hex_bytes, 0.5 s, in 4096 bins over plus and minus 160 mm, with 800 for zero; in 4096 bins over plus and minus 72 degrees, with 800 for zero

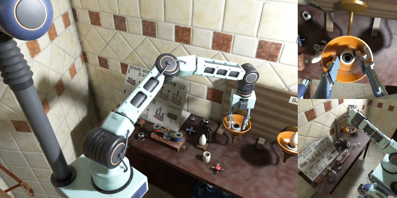R 373 812 834, -1 100 -1, 98 0 -21, 50. Camera 991, -4 61 79, 100 6 0

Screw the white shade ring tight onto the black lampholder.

7FD8077FD7FA7FE18EA23
